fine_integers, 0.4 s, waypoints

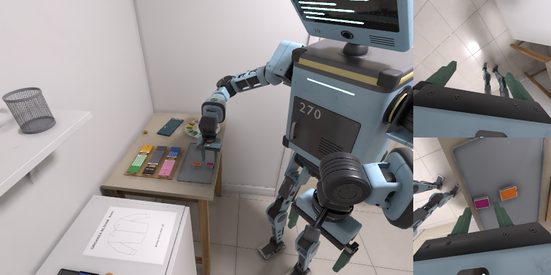R 364 -343 51, 0 0 -100, 70 -71 0, 50. L 471 274 287, 0 0 -100, 0 -100 0, 110. Base. Camera 819 390 786, -42 -70 -57, -85 53 -3
36371,-34261,5139,-29055,-11885,66,5044,47120,27401,28736,-31413,-17,4,11000,0,0,0

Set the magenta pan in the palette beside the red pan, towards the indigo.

36449,-34126,4727,-29051,-11887,48,5044,47102,27376,28748,-31415,-16,0,11000,-13,-4,-2
